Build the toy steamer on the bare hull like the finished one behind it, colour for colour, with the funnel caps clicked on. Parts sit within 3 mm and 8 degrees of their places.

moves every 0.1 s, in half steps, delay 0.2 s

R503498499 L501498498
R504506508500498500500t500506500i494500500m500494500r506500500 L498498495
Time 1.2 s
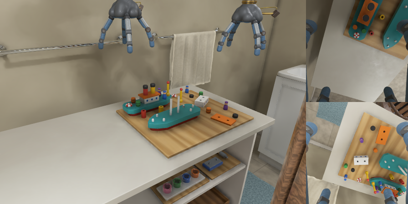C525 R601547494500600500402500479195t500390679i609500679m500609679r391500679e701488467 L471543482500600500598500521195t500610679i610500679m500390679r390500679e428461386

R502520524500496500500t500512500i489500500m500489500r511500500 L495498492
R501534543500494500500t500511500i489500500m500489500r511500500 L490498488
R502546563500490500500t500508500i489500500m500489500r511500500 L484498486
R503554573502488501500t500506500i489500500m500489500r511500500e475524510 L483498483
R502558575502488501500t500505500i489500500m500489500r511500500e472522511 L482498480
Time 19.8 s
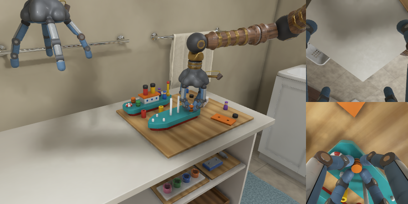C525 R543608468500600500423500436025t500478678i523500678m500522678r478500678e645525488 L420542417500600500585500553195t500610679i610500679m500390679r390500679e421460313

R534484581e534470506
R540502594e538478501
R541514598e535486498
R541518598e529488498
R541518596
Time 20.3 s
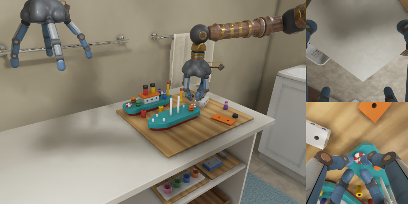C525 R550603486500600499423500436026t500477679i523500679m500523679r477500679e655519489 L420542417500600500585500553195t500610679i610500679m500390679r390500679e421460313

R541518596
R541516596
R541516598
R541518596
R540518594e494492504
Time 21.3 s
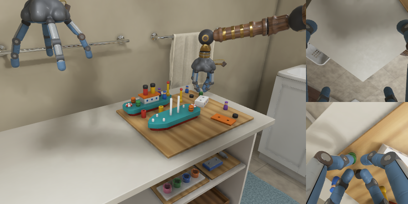C525 R569613535500600499423499436026t500477679i523500679m500523679r477500679e660517489 L420542417500600500585500553195t500610679i610500679m500390679r390500679e421460312

hold
hold
hold
R501516498
R501530498
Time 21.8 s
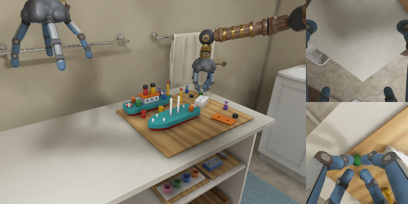C525 R570613536500600500423500436026t500477679i523500679m500523679r477500679e660517489 L420542417500600500585500553195t500610679i610500679m500390679r390500679e421460312

R501530498
R500520500
R501510498
hold
R503498499
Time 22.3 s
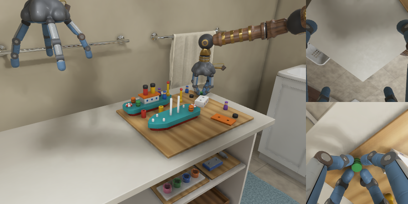C525 R569619536500600499423500436026t500477679i523500679m500523679r477500679e658520488 L420542417500600500585500553195t500610679i610500679m500390679r390500679e421460312

hold
Rt500503500i498500500m500498500r502500500
Rt500505500i496500500m500496500r504500500
Rt500505500i496500500m500495500r504500500
Rt500505500i495500500m500495500r505500500
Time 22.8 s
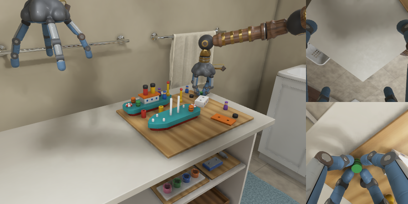C525 R569619536500600500423500436022t500480679i522500679m500521679r478500679e659520488 L420542417500600500585500553195t500610679i610500679m500390679r390500679e421460312

Rt500500499i495500500m500500499r500501500
Rt500502499i498500499m500496498r503500499
Rt500506497i494500496m500492496r507500496
Rt500507497i493500495m500490495r510500495
R503496499
R501478498500502500500
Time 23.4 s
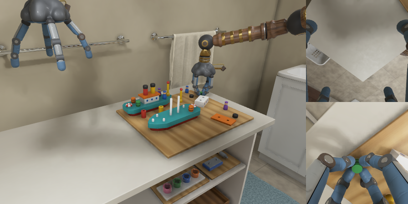C525 R569619536500600500423500436018t500482679i519500679m500520679r480500679e659520488 L420542417500600500585500553195t500610679i610500679m500390679r390500679e421460313

R498460493500506500500e499478508
R484454468500518500500
R468458441500528500500
R456468424500534500500t500507496i492500496m500490495r510500495
R454478417500536500500t500508496i491500495m500489495r511500494e478510502
